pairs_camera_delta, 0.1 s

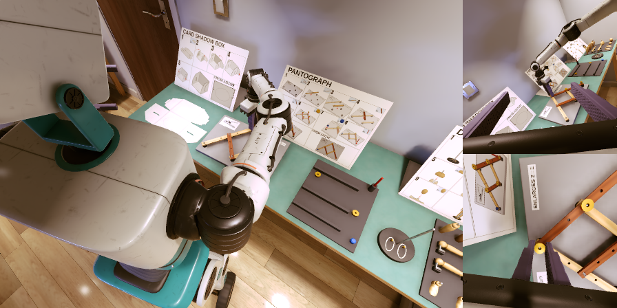R 103 -132 1024, 5 57 82, -71 59 -37, 22. L -373 -211 700, 97 -7 23, 14 95 -27, 128. Base. Camera 835, -4 -56 -82

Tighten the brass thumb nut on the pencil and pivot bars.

R: position x=+0 y=-1 z=+1 rotation rx=+1.1 ry=+15.2 rz=+22.3 grip=-8 | L: position x=+0 y=+0 z=+0 rotation rx=+0.0 ry=-0.1 rz=-0.1 | base forward=+0 left=+0 turn_left=+0.0
